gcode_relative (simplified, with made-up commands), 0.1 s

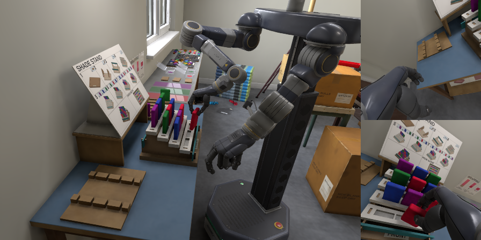R 421 -38 186, 24 0 -97, 70 -69 17, 12, tips 16 33 124, 23 59 125, 6 59 125, -10 43 56, -22 41 51. L 503 329 182, 0 0 -100, -98 21 0, 58, tips 15 -10 124, 24 -84 126, 7 -83 126, -10 -40 66, -21 -39 60. Base. Camera 860 795 644, -35 -81 -47, -92 38 5

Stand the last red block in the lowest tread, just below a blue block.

T1 G91 G1 X12.8 Y17.4 Z-3.9 A-0.1 B0.1 C3.6 S0.0
T2 G91 G1 X0.0 Y0.0 Z0.0 A0.0 B0.0 C0.0 S58.2
